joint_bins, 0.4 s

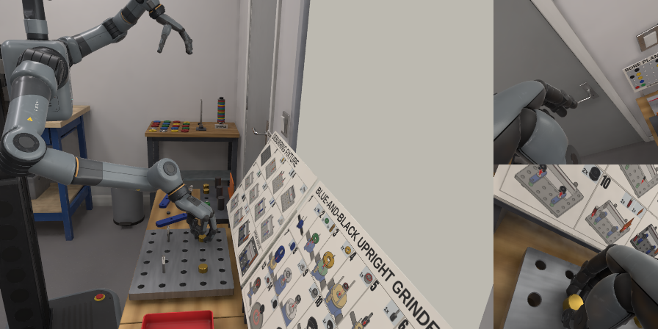R joints -18 54 -13 103 8 -53 73, 448 -503 866, 2 -3 -100, 77 -64 4, 16, tips 17 32 123, 25 64 124, 6 64 124, -13 42 56. L joints 101 57 -54 96 -100 99 -121, 511 33 1384, 0 0 -100, -100 0 0, 96, tips 17 13 122, 29 -106 123, 6 -107 125, -18 -107 121. Torso joints 779. Base. Camera 160 -1385 1412, 41 85 -32, 91 -42 4

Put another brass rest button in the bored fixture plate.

126 131 132 136 132 122 127 55 128 120 130 128 134 129 128 134 129 128 128 128 128 129 128 129 128 128 128 255 128 128 128 128 128 128 128 128 128 128 128 128 128 128 128 128
